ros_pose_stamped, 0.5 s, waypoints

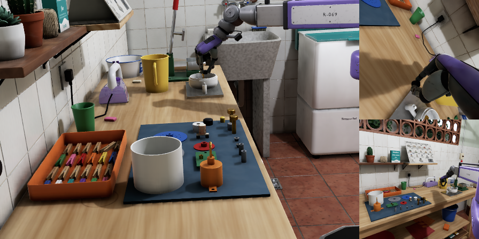R 425 -545 131, -4 -20 -98, 97 -25 1, 0, tips 17 35 122, 16 62 122, 7 33 70, -7 29 64, -17 31 56. Base. Camera 1371 894 513, -47 -82 -32, -86 51 -6
pose: {position: {x: 0.4246, y: -0.5452, z: 0.1313}, orientation: {x: 0.787, y: 0.608, z: -0.078, w: 0.064}}
gripper: {position: 0.0000}
thumb: {thumb_x: 0.0166, thumb_y: 0.0352, thumb_z: 0.1219}
index: {index_x: 0.0161, index_y: 0.0619, index_z: 0.1222}
middle: {middle_x: 0.0067, middle_y: 0.0329, middle_z: 0.0703}
ring: {ring_x: -0.0075, ring_y: 0.0287, ring_z: 0.0637}
little: {little_x: -0.0166, little_y: 0.0313, little_z: 0.0562}
base: {forward: 0.0000, left: 0.0000, turn_left: 0.000}

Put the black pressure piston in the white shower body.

pose: {position: {x: 0.3493, y: -0.6778, z: 0.1231}, orientation: {x: 0.853, y: 0.511, z: -0.089, w: 0.056}}
thumb: {thumb_x: 0.0183, thumb_y: 0.0472, thumb_z: 0.1178}
index: {index_x: 0.0178, index_y: 0.0500, index_z: 0.1192}
middle: {middle_x: 0.0067, middle_y: 0.0330, middle_z: 0.0701}
ring: {ring_x: -0.0077, ring_y: 0.0290, ring_z: 0.0624}
little: {little_x: -0.0160, little_y: 0.0313, little_z: 0.0569}
base: {forward: -0.0001, left: 0.0000, turn_left: 0.000}
